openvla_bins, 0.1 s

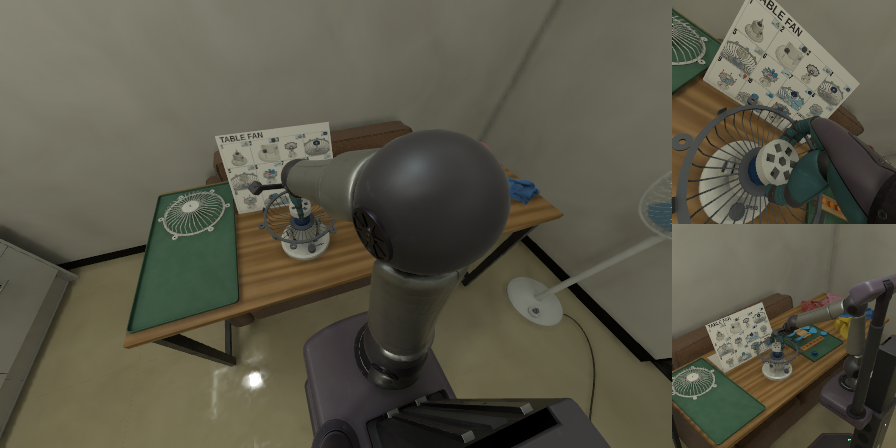R -112 -56 701, 0 62 79, -18 -78 60, 62, tips 15 9 124, 24 86 125, 7 86 126, -10 43 56, -22 42 51. Base. Camera 706, 0 -62 -79

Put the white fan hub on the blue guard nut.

127 130 130 128 128 128 125 128 128 128 128 128 128 128 128 128 128 128 128 128 128 128 128 128 128
